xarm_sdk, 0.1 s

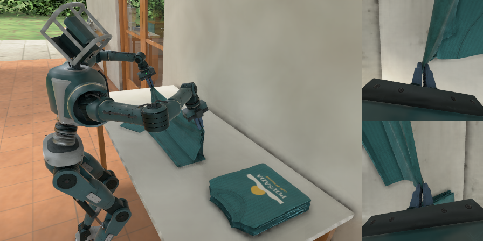R 521 -301 199, 38 0 -93, 93 0 38, 5. L 516 321 198, 38 0 -92, -92 0 -38, 6. Base. Camera -80 -1186 757, 44 78 -45, 89 -46 6
right.set_servo_cartesian([521.4, -300.5, 199.2, 157.7, 0.2, 89.8])
right.set_gripper_position(40)
left.set_servo_cartesian([515.5, 321.1, 198.4, -157.6, 0.0, -89.9])
left.set_gripper_position(43)
base.move(0.0, 0.0, 0.0)

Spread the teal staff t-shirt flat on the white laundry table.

right.set_servo_cartesian([540.6, -299.8, 174.3, 158.1, 0.0, 89.8])
right.set_gripper_position(53)
left.set_servo_cartesian([534.6, 320.9, 173.4, -157.8, -0.1, -89.9])
left.set_gripper_position(55)
base.move(-0.2, 0.0, 0.0)
